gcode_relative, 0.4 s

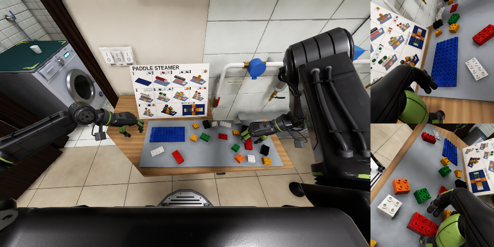R 391 -330 48, 0 0 -100, 16 99 0, 42, tips 15 18 125, 24 75 126, 6 75 125, -10 40 65, -21 39 59. L 412 245 101, 1 1 -100, -55 83 0, 41, tips 15 -19 124, 24 -75 125, 6 -75 125, -10 -40 66, -21 -39 59. Base. Head 0 54. Camera 96 1 609, 59 0 -81, 0 -100 0

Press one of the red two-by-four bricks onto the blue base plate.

T1 G91 G1 X0.6 Y0.2 Z5.2 A0.0 B0.0 C0.0 S41.7
T1 M100 (ring) 0.0 0.9 0.6
T2 G91 G1 X0.0 Y0.0 Z0.0 A0.0 B0.0 C0.0 S40.5
